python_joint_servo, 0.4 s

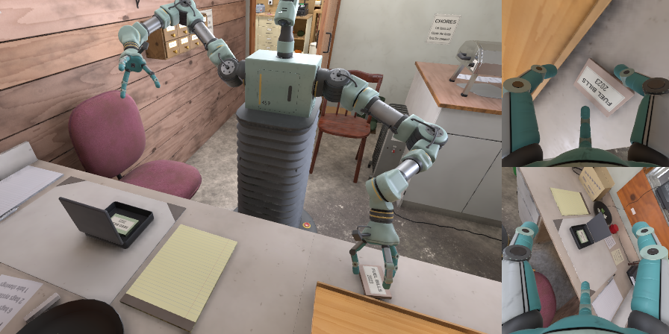R joints 37 135 -58 110 -9 60 150, 318 -493 389, 71 49 -51, 65 -74 18, 142, tips 0 -82 147, 71 41 147, -71 41 147. L joints 60 63 -74 97 -154 70 -81, 585 437 50, 55 15 -82, -18 -94 -29, 95, tips 0 56 146, 48 -28 147, -48 -28 147. Torso joints 322. Camera 1133 247 722, -78 -26 -57, -33 94 2
right.servo_j([0.642, 2.362, -1.010, 1.911, -0.149, 1.041, 2.619])
right.gripper.move(0.142)
right.move_thumb(0.000, -0.082, 0.147)
right.move_index(0.071, 0.041, 0.147)
right.move_middle(-0.071, 0.041, 0.147)
left.servo_j([1.041, 1.103, -1.288, 1.700, -2.681, 1.218, -1.409])
left.gripper.move(0.095)
left.move_thumb(0.000, 0.056, 0.146)
left.move_index(0.048, -0.028, 0.147)
left.move_middle(-0.048, -0.028, 0.147)
torso.move(0.322)

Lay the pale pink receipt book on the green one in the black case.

left.servo_j([1.019, 1.095, -1.289, 1.688, -2.693, 1.195, -1.392])
left.move_thumb(0.000, 0.056, 0.147)
